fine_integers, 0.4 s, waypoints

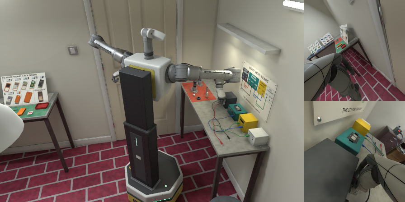R 550 -393 841, 14 8 -99, -77 -61 -16, 0, tips 19 45 122, 19 64 123, 7 49 68, -11 46 61. L 203 500 982, 4 9 -100, 58 -81 -5, 15, tips 16 -29 122, 18 -73 124, 7 -47 80, -11 -43 71. Base. Camera -1066 -830 1894, 68 50 -53, 57 -82 -5
55031,-39311,84061,-27039,13081,-1326,0,1872,4463,12174,1871,6396,12285,711,4881,6806,-1083,4616,6055,20267,49990,98163,-29221,-9270,-979,1524,1608,-2878,12232,1782,-7317,12361,682,-4727,7989,-1068,-4345,7092,0,0,0

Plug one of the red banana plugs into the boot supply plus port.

55453,-40034,83914,-27033,13080,-1360,0,2073,6357,11253,2264,4548,11337,712,4889,6807,-1079,4551,6072,20363,49899,98195,-29208,-9264,-972,1488,1636,-2918,12261,1766,-7362,12349,682,-4733,8005,-1072,-4388,7063,8,-12,-2
